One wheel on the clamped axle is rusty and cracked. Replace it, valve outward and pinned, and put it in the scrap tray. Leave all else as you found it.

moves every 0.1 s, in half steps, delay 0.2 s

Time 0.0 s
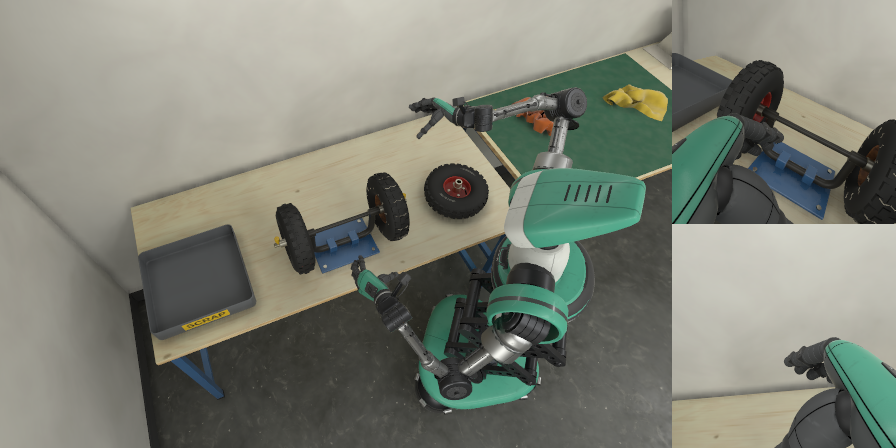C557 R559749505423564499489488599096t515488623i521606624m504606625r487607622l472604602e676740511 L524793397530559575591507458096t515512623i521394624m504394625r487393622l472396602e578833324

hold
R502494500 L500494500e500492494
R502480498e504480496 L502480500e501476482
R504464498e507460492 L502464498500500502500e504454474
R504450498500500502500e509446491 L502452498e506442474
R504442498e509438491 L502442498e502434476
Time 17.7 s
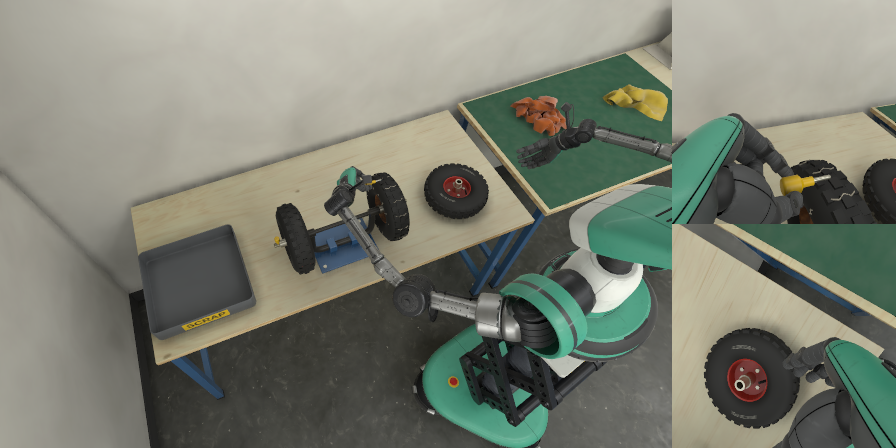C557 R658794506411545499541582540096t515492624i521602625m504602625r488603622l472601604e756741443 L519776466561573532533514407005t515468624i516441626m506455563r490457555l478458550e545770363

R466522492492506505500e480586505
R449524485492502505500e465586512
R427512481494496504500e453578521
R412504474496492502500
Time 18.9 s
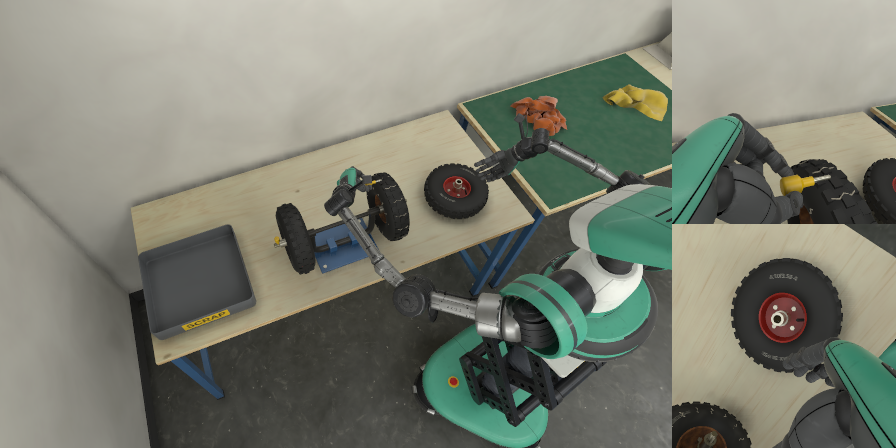C557 R616793491411544488536584541096t515492624i521602625m504602625r488603622l472601604e726779455 L519777466561573532533514407005t515468624i516441626m506455563r490457555l478458550e545770363

R467480482506494498500
R483488489504496498500
hold
hold
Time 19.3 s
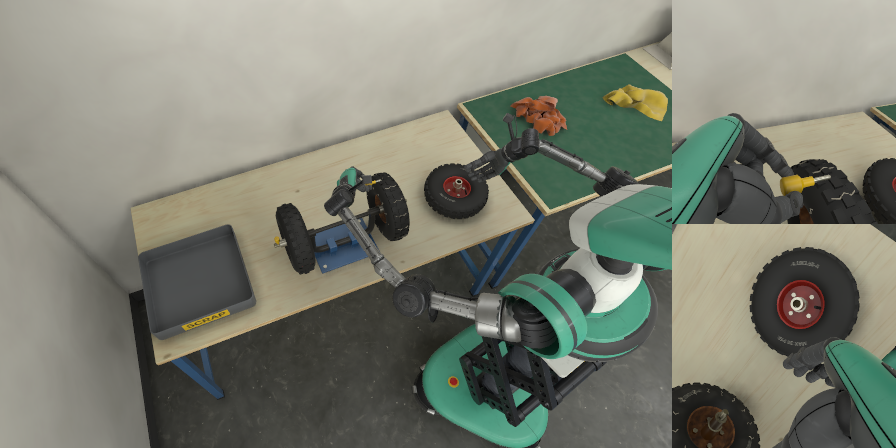C557 R607788486412546486535581548096t515492624i521602625m504602625r488603622l472601604e716778459 L519777466561573532533514407005t515468624i516441626m506455563r490457555l478458550e545770363

hold
hold
R488502497
R472506494
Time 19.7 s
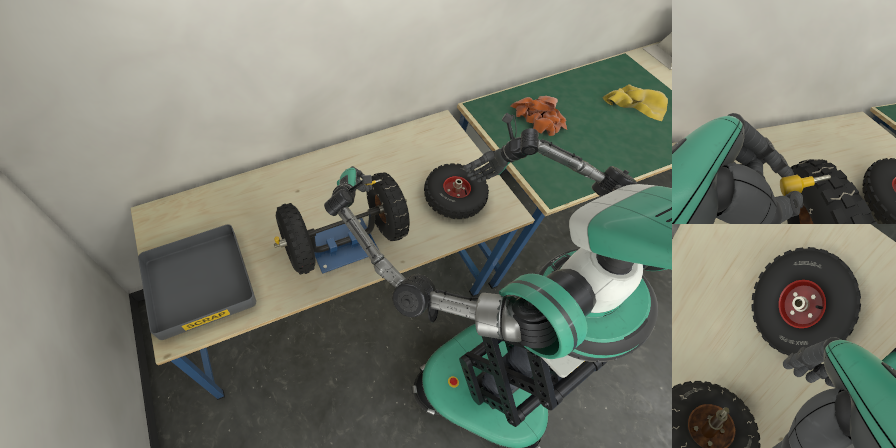C557 R607788486412546486535580548096t515492624i521602625m504602625r488603622l472601604e715778459 L519777466561573532533514407005t515468624i516441626m506455563r490457555l478458550e545770363

R451512489
R433518484
R413524480
R399528477
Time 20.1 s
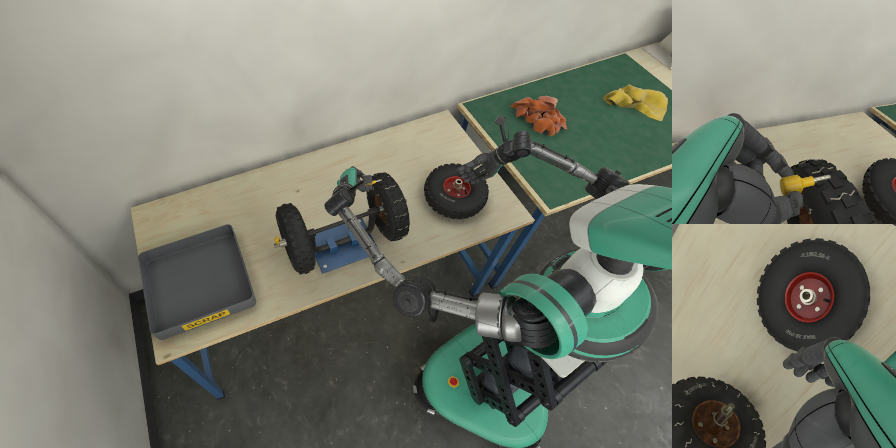C557 R599790485412546486535580548096t515492624i521602625m504602625r488603622l472601604e710779460 L519777466560573532533514407005t515468624i516441626m506455563r490457555l478458550e545770363

R393528475e408502494
R395528477
R407524480
R421520483
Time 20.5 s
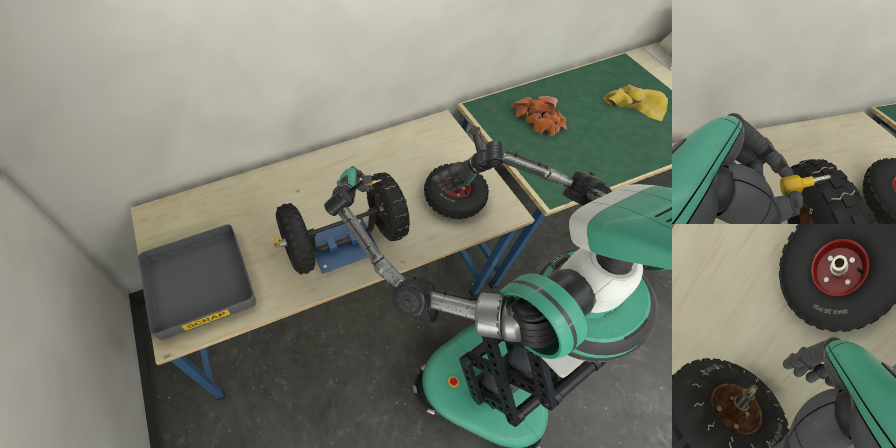C557 R581795481413546486535580548096t515492624i521602625m504602625r488603622l472601604e692781459 L519777466560573532533514407005t515468624i516441626m506455563r490457555l478458550e545770363

R445514486
R464508492
R484502497
R496500500
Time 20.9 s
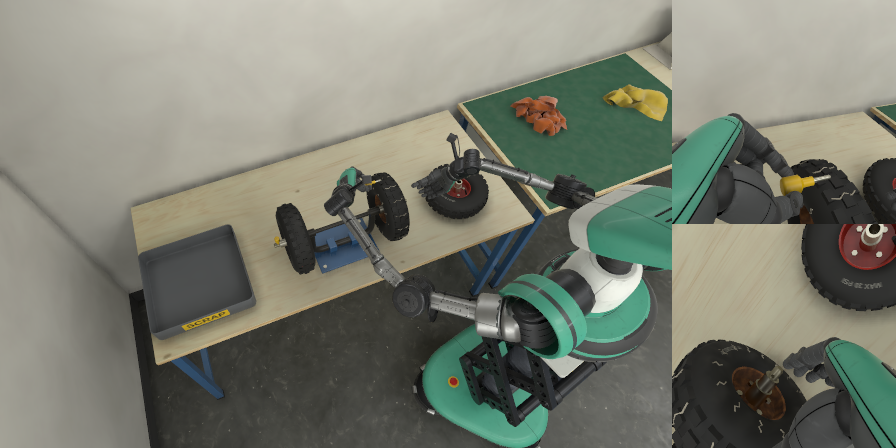C557 R563800477413546486535580548096t515492624i521602625m504602625r487603622l472601604e677780456 L519777466561573532533514407005t515468624i516441626m506455563r490457555l478458550e545770363

hold
hold
R482506493
R461512485
R437518476
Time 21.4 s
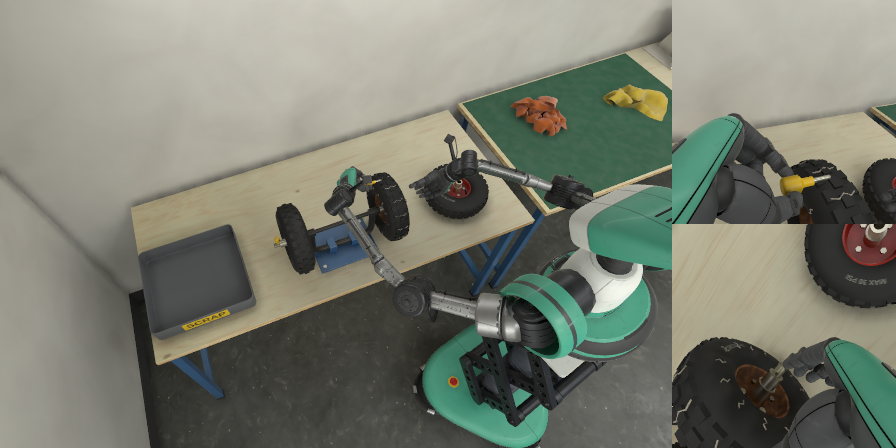C557 R562800477412546486535580548096t515492624i521602625m504602625r488603622l472601604e675780455 L519777466561573532533514407005t515468624i516441626m506455563r490457555l478458550e545770363

R424522473e434482472
R425522475e436478470
R441514480e446478472
R463508488e465482482
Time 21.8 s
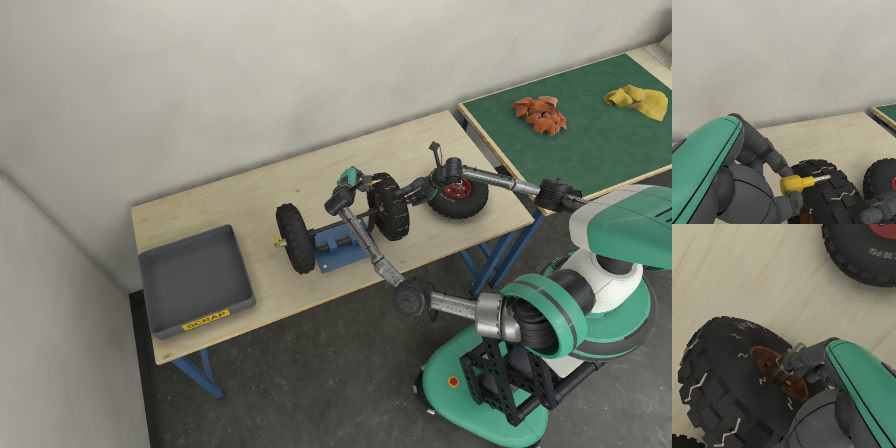C557 R550804473412546486535581548096t515492624i521602625m504602625r487603622l472601604e665778451 L519777466561573532533514407005t515468624i516441626m506455563r490457555l478458550e545770363

R480504495e482486493
R492502497e494492500
hold
hold
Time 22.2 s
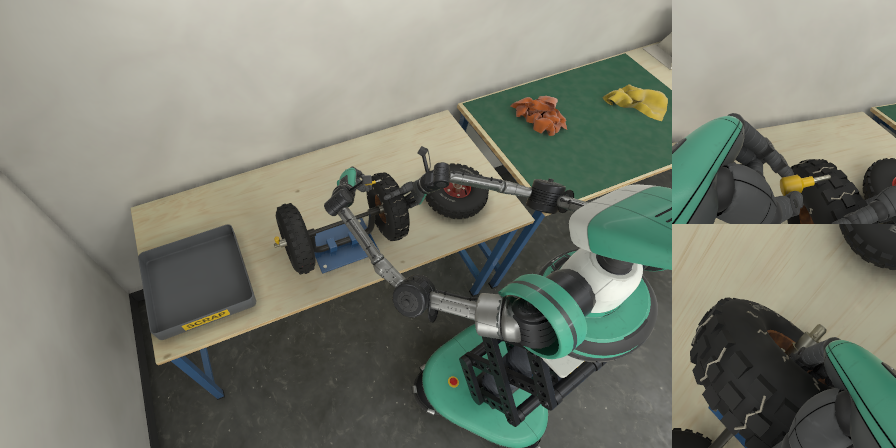C557 R541807470412546486535580548096t515492624i521602625m504602625r488603622l472601604e656774447 L519777466561573532533514407005t515468624i516441626m506455563r490457555l478458550e545770363

hold
Rt500505500i500495500m500495500r500495500l500496502
hold
Rt500505500i500495500m500495500r500495500
Rt500504500i500502500m500495500r500495500l500501499
Rt500505500i500503500m500495500r500499500
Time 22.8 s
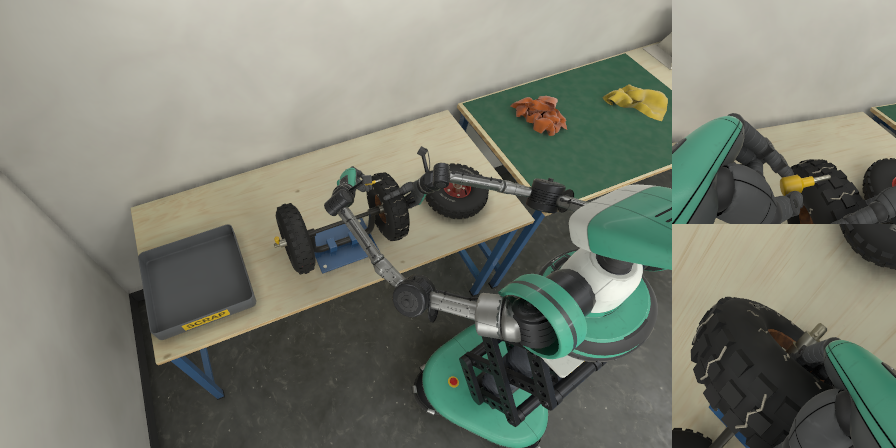C557 R541807470412546486535580548090t515494625i521599626m504600625r488600622l472599605e656774447 L519777466561573532533514407005t515468624i516441626m506455563r490457555l478458550e545770363

Rt500505500m500495500l500502499
Rt500505500m500495500r500501500l500503499
Rt500499500m500495500
Rt500499500m500495500l500504498
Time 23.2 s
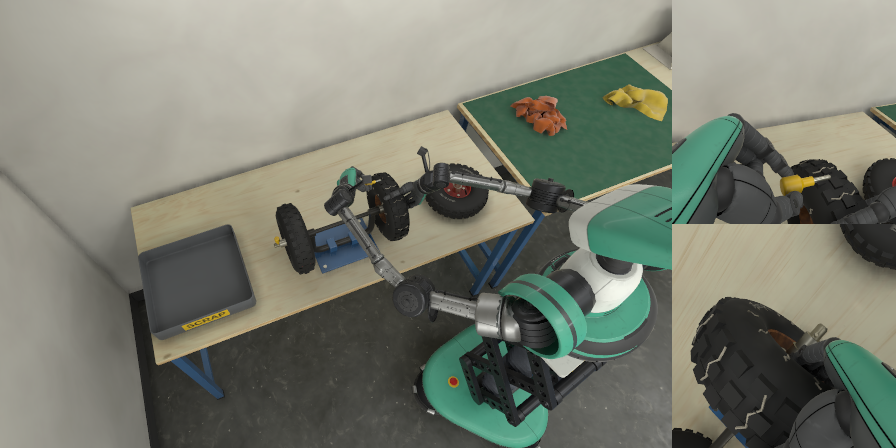C557 R541807470412546486535580548081t515500624i521600625m504593625r488598621l472600604e656774447 L519777466561573532533514407005t515468624i516441626m506455563r490457555l478458550e545770363

Rt500510501i500495501m500498500r500498500l501500500
Rt501529498i500486502m500494499r500496501l500499501
Rt502544493i499477502m500489499r500493501l500498501
R498496500500500498500t503546491i499477502m500486498r500492501l500498501
R496492502502502494500t502546490i499475501m500484498
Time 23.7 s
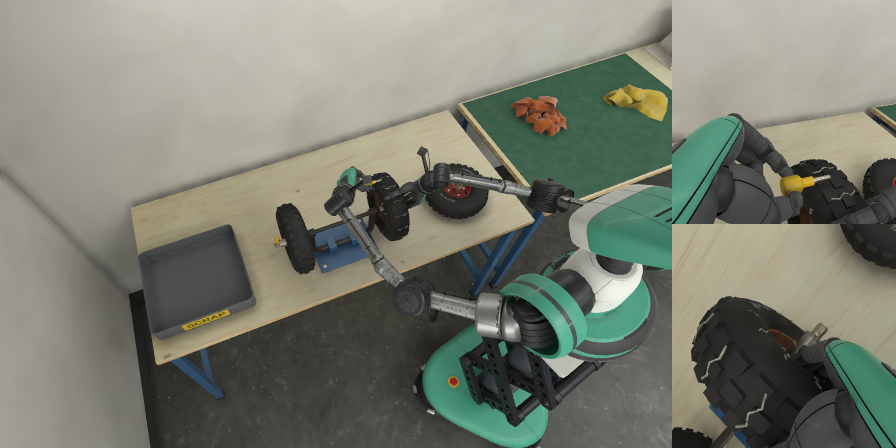C557 R540806469412546486534581548075t516504625i521597626m504590625r488599621l472602604e656774447 L519777466561573532533514407005t515468624i516441626m506455563r490457555l478458550e545770363

R498490504503504492500t502545490l500501500e488476501
R508490507e501480510
R519492509t501544491i501474501r501492501l500499500e517492517
R533492512l500497502
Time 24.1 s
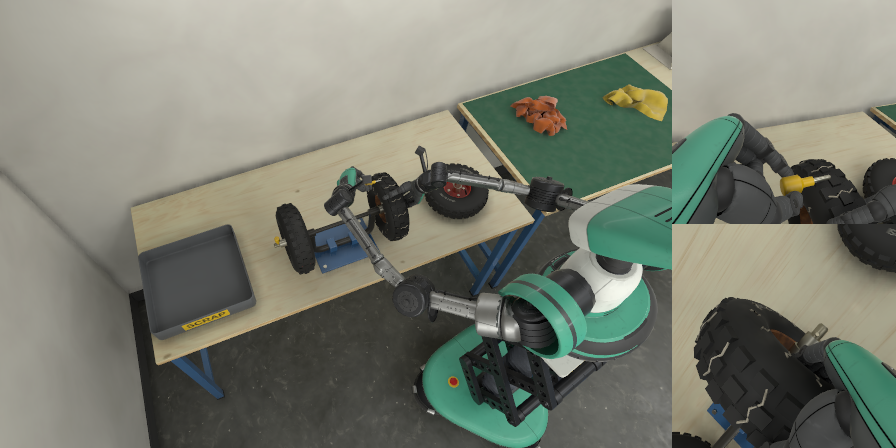C557 R540806470414549487538579548073t517506624i520598625m503590625r487598621l472602604e654771446 L519777466561573532533514407005t515468624i516441626m506455563r490457555l478458550e545770363

R533492512502500498500
R523492510
Rt499545490
R506492500
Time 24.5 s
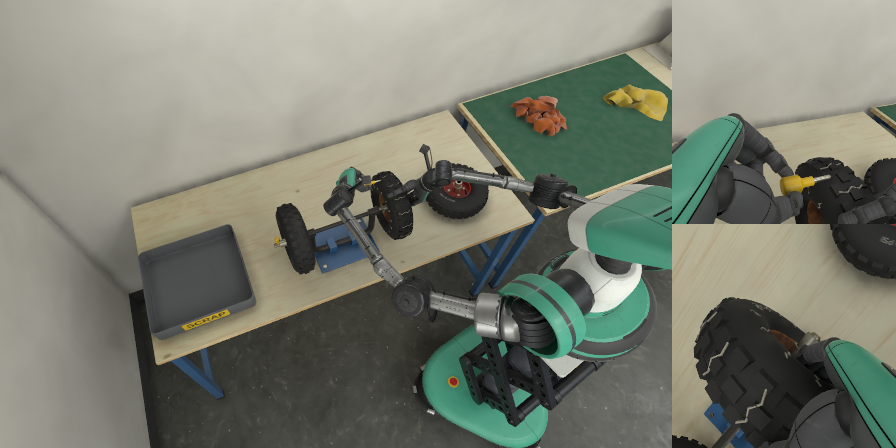C557 R544806472414548487537579548073t517506625i520597625m503590625r488597622l472599605e658772450 L519777466561573532533514407005t515468624i516441626m506455563r490457555l478458550e545770363

Rl499500500
hold
R506492502 Lt502487496i502511496
R510492503t498545490l500501499
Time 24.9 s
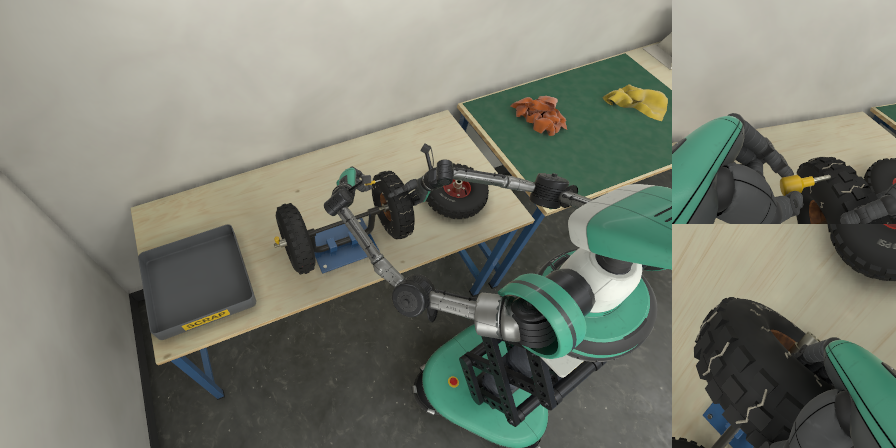C557 R545806472414549487537579548073t517506624i520597625m503590625r488597622l472599605e659772450 L519777466561573532533514407005t515468624i516441626m506455563r490457555l478458550e545770363

R522492507
R533492512l500502499
R549492519502500500500t499544491m502484498l500491504
R563492524
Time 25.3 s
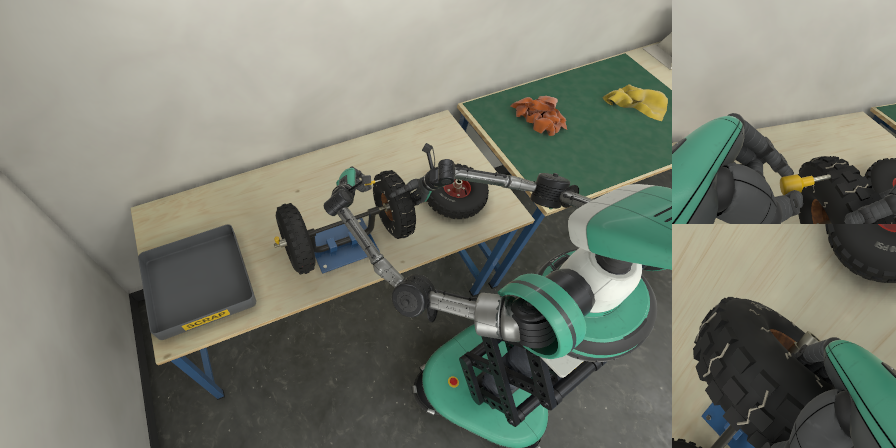C557 R547806472414549487537579548073t515506624i520597625m503590625r488598622l472600604e661773451 L518777466561573532533514407005t515468624i516441626m506455563r490457555l478458550e545770363

R574490527504500500500r500492501l500502499e570512531
R581488525508500503500t499545490l501494503e580510531
R579476519514496505500l500497502
R569466513518492503500l500501500
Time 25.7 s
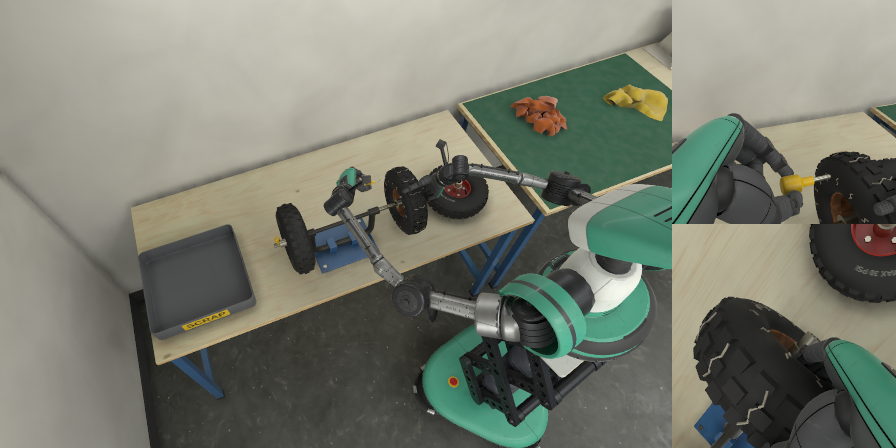C557 R559806477413547487536580548073t515506624i520597625m504590626r488598622l472599605e672776456 L519777466561573532533514407005t515468624i516441626m506455563r490457555l478458550e545770363

R552454501524490502500t503545490i500475501m501486498r500494501l500498501
R537446492528486498500
R521438487532482494500
R509432487533480490500
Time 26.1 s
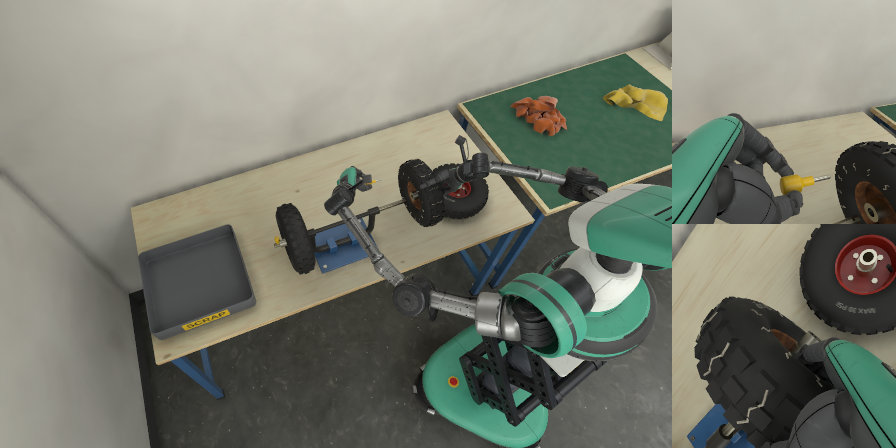C557 R573802479413549488533573560073t517506624i519598625m503591625r487598622l472600605e687777460 L519777466561573532533514407005t515468624i516441626m506455563r490457555l478458550e545770363

R501434488533478488500t498544490i502473502m502485498l501497501
R499440490533478486500e487460513
R498448494533478486500e489460513
R500452498533478486500t497544490r501495500l500502499e489462511
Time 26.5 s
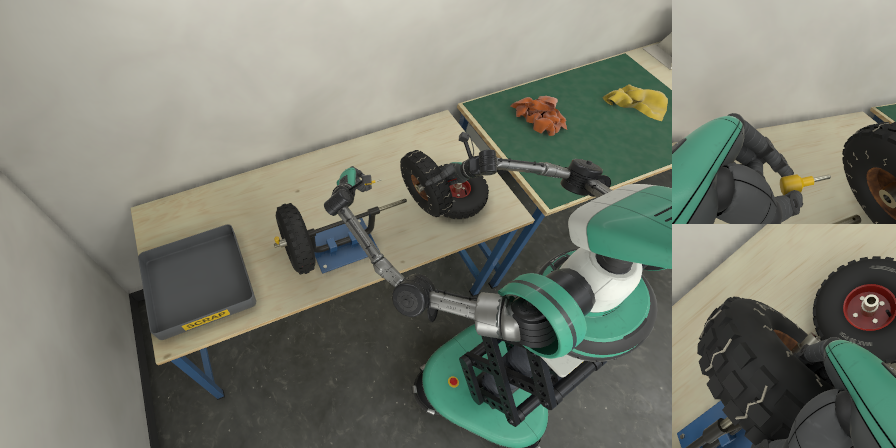C557 R574792477419557487529559576073t519507624i518599625m503591625r487597622l472598605e688772463 L519777466561573532533514407005t515468624i516441626m506455563r490457555l478458550e545770363

R502458502533478486500t496544490i502472502l500492503e491466509
R502460504535478484500e491468507
R502460506537478484500r501494501l500502499e494468506
R502460504537480486500t496544490l500494503e496468506
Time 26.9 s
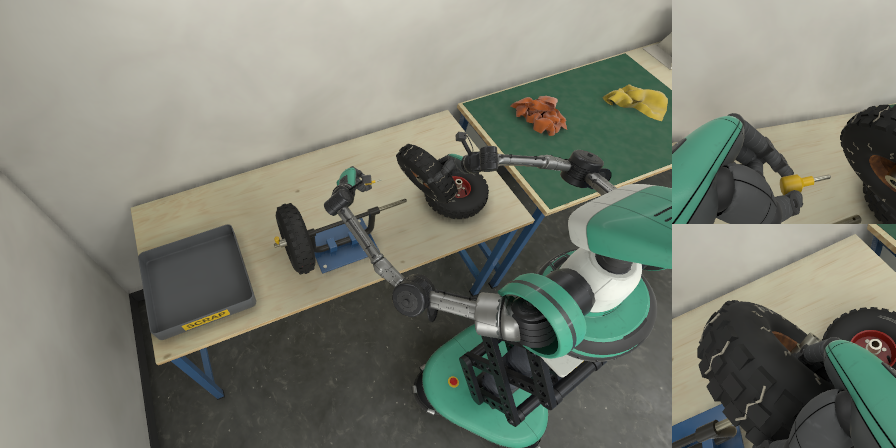C557 R574784477428568487520539590073t518507624i519599625m503591625r487597622l472599605e686764465 L519777466561573532533514407005t515468624i516441626m506455563r490457555l478458550e545770363

R504460504535480486500e500468506
R506466506535480484500t496544490l499500500e502472506
R507462509535478484500i503474501l500498501e504470506
R507464509537478484500e506472506
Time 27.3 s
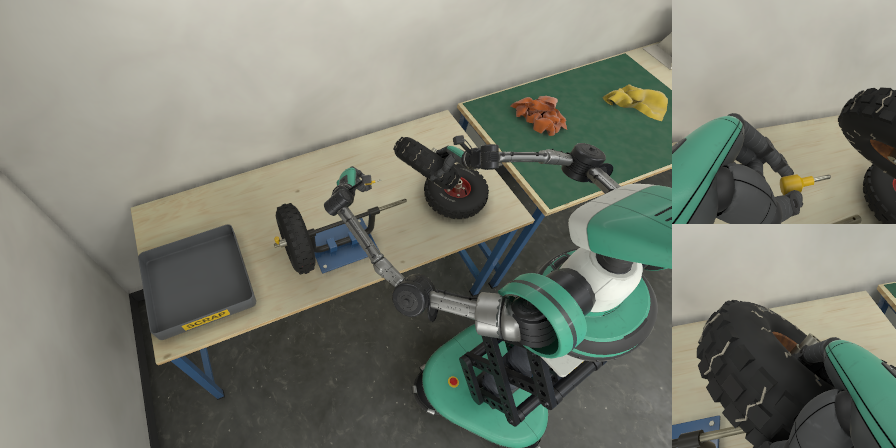C557 R574778479437578493509516598073t517506624i519598625m503590625r488596622l472598606e685758466 L519777466561573532533514407005t515468624i516441626m506455563r490457555l478458550e545770363

R507466511537480486500e510472507
R507470512537480486500
R507474512535478486500t496546490i502477501m502488498r500497500
R509480515535478486500
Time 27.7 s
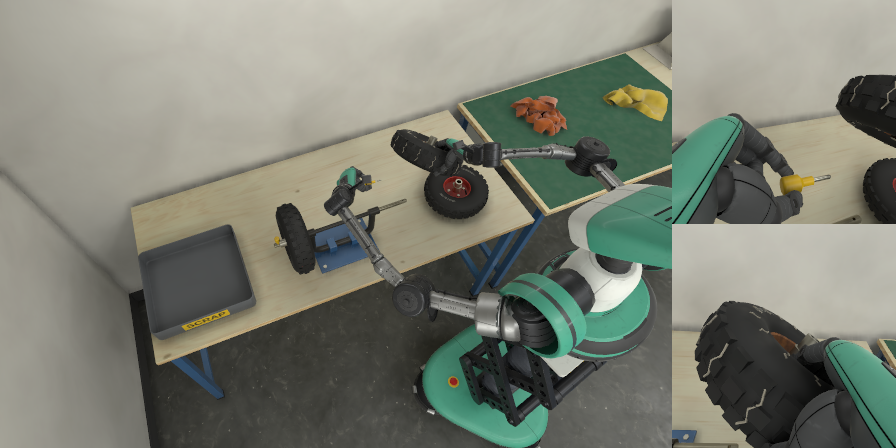C557 R575773482448585502493494600073t516505624i519596625m503589625r488596622l472599605e685753467 L519777466561573532533514407005t515468624i516441626m506455563r490457555l478458550e545770363

R511486517537480486500
R509488519537480486500
R509488521537480486500
R511490523535480486500
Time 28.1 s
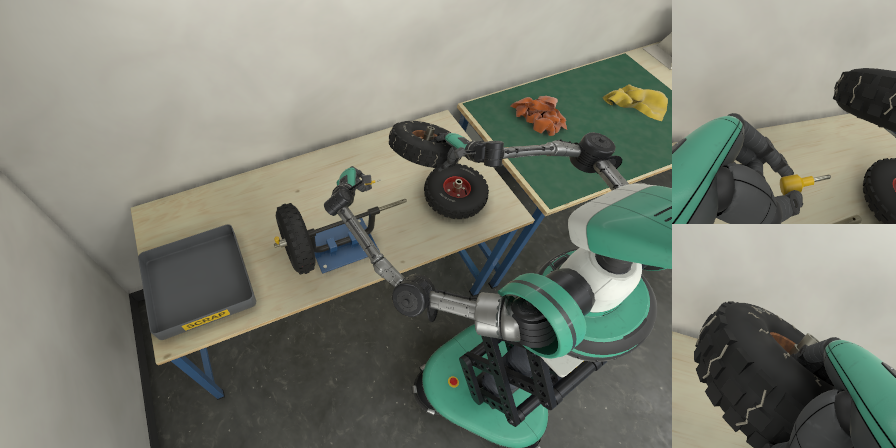C557 R577771486457589514474472592073t515505624i520596626m503589625r488596622l472599605e688749468 L519777466561573532533514407005t515468624i516441626m506455563r490457555l478458550e545770363

R511490523535480486500
R511490523535480488500e522486503
R511488521533482490500
R509490515527486492500
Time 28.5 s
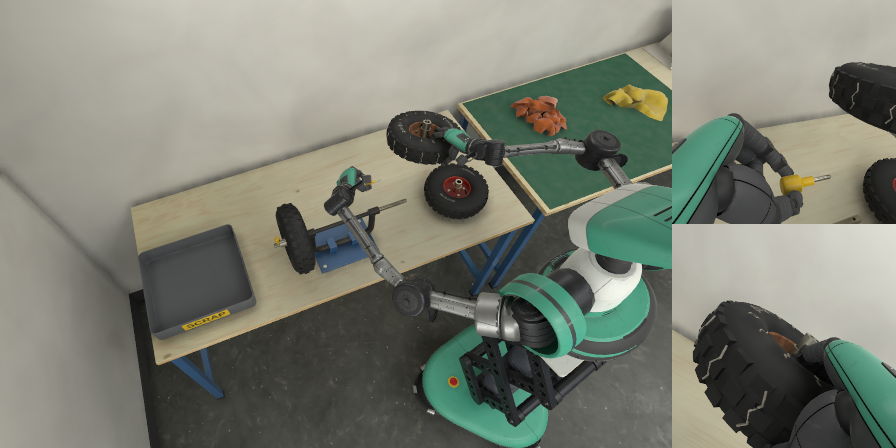C557 R578771492465590527456459580073t515504624i520596626m503589625r488596622l472599605e691748469 L519777466561573532533514407005t515468624i516441626m506455563r490457555l478458550e545770363

R507488511522490495500t499547490r498496500
R506490506518492497500
hold
R504488498510498505500
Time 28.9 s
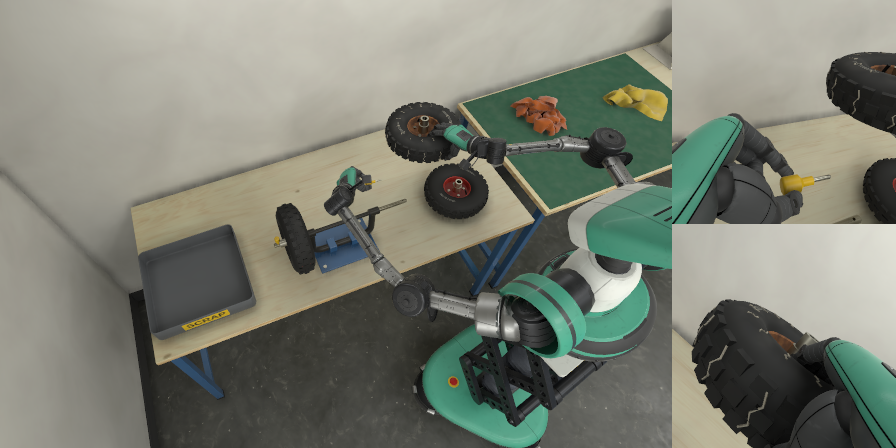C557 R580771496469588535446453569073t514504624i520596626m504589625r489596622l472599605e694745469 L519777466561573532533514407005t515468624i516441626m506455563r490457555l478458550e545770363

hold
Rt500547490i501479501l499498501
R502490496
hold
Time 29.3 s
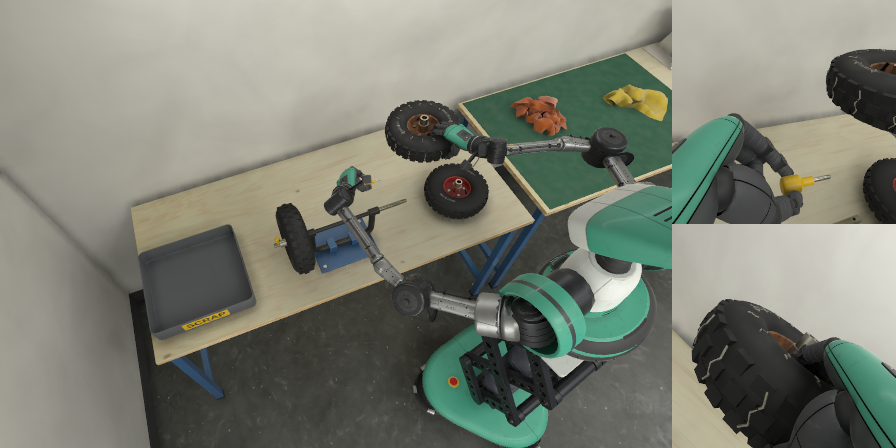C557 R580771497469587538444451566073t514504624i520596626m504589625r488596622l472599605e695745469 L519777466561573532533514407005t515468624i516441626m506455563r490457555l478458550e545770363

hold
R502486494508500507500t501547490
hold
hold
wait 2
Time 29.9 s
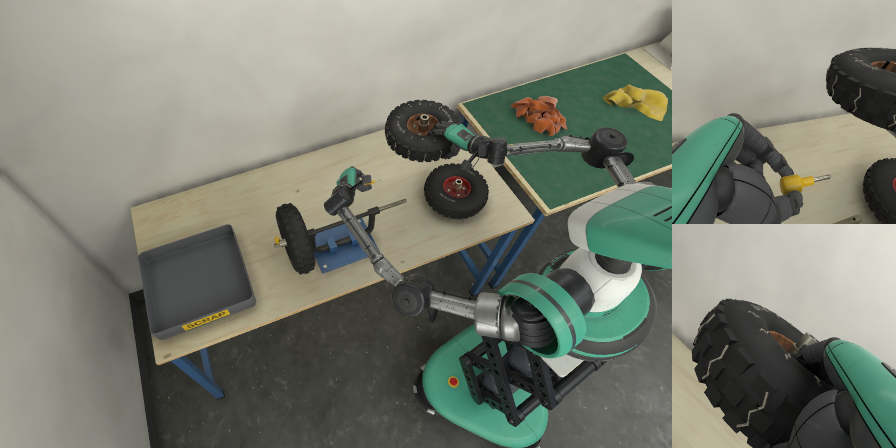C557 R580771497468587538444450566073t515504624i520596626m504589625r488596622l472599605e695746469 L519777466561573532533514407005t515468624i516441626m506455563r490457555l478458550e545770363

B501503501
B504508502
R500490494t502547490m502488498l499497501 B507514504
B509520507
B512526509
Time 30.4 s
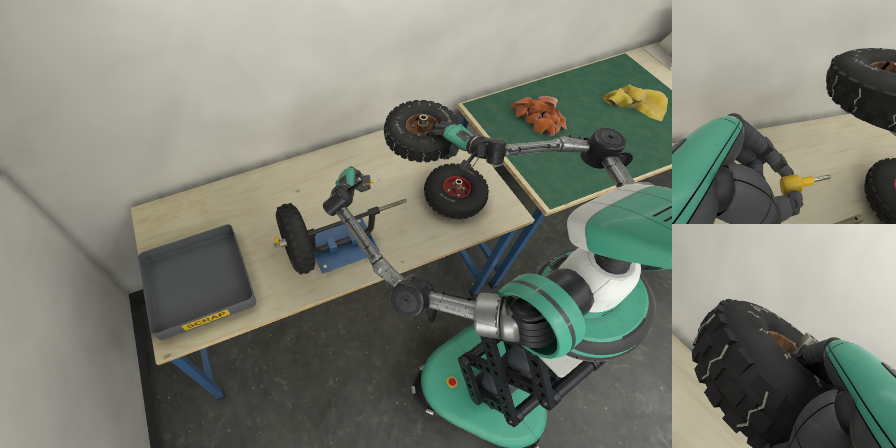C557 R579771497467587538444450566073t515504624i520596626m504589625r488596622l472599605e693746469 L518776466560573532533514407005t515468624i516441626m506455563r490457555l478458550e544770363

Rr498496500l499497502 B515532510
B517538512
B519543514
Rt497547490l499500500 B521548515
